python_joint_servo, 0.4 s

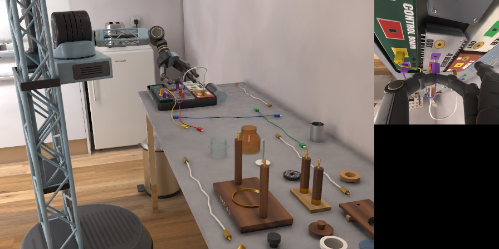R joints -89 101 -86 109 -114 -71 170, 589 195 106, 11 -62 -78, 99 -3 16, 0, tips 0 -12 159, 30 97 175, 0 6 161, -30 97 175. Torso joints 569. Base. Camera -250 -1659 599, 41 85 -33, 90 -44 -3
arm.servo_j([-1.552, 1.757, -1.496, 1.904, -1.983, -1.239, 2.974])
arm.gripper.move(0.000)
arm.move_thumb(0.000, -0.012, 0.159)
arm.move_index(0.030, 0.097, 0.175)
arm.move_middle(0.000, 0.006, 0.161)
arm.move_ring(-0.030, 0.097, 0.175)
torso.move(0.569)
base.move(0.000, 0.000, 0.000)

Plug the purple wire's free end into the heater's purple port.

arm.servo_j([-1.673, 1.745, -1.425, 2.057, -1.855, -0.939, 2.614])
arm.move_thumb(0.000, -0.007, 0.156)
arm.move_index(0.030, 0.096, 0.176)
arm.move_middle(0.000, -0.002, 0.156)
arm.move_ring(-0.030, 0.096, 0.176)
